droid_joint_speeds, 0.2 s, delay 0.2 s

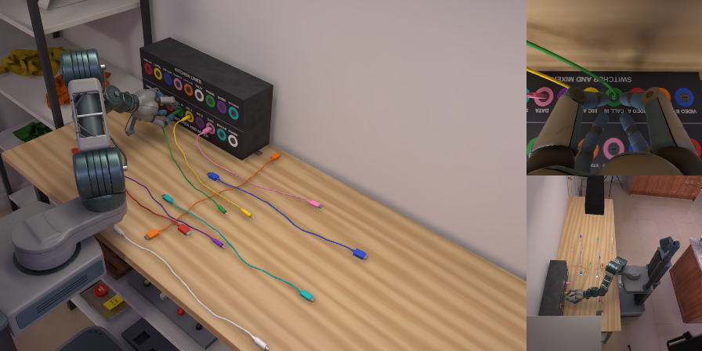R joints 8 -66 39 106 50 -4 1, 693 257 86, 87 -3 -49, 37 70 61, 34, tips 0 -26 157, 26 0 158, 0 27 158, -27 0 158. Torso joints 575. Base. Camera -324 -940 1026, 63 48 -62, 64 -77 5

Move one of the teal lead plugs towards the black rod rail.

[0.49, -0.29, -0.82, 0.66, -0.66, 0.05, -0.53, 0.79, 0.000, 0.000, 0.000, 0.000, 0.000, 0.000, 0.000, 0.000, 0.000, 0.000, 0.000, 0.000, 0.000, 0.000, 0.000, 0.00]
